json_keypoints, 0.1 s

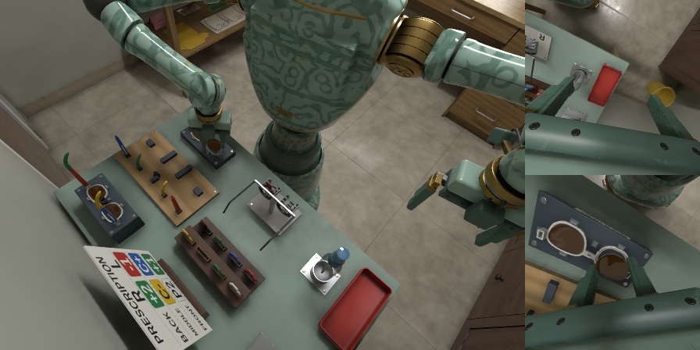R 352 -126 53, 0 0 -100, -48 88 0, 44. L 398 434 310, 0 0 -100, 0 100 0, 110. Base. Camera 736 235 759, -45 -22 -86, -53 85 6
{"right": {"points": [352.1, -126.0, 173.5, 367.6, -153.7, 53.4, 336.6, -97.3, 53.6]}, "left": {"points": [397.9, 434.2, 429.7, 397.7, 499.1, 309.6, 397.8, 369.1, 309.7]}, "base": [0.0, 0.0, 0.000]}

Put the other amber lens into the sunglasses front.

{"right": {"points": [351.4, -126.4, 173.0, 365.8, -152.2, 52.9, 336.9, -99.7, 53.1]}, "base": [-0.1, 0.1, 0.000]}
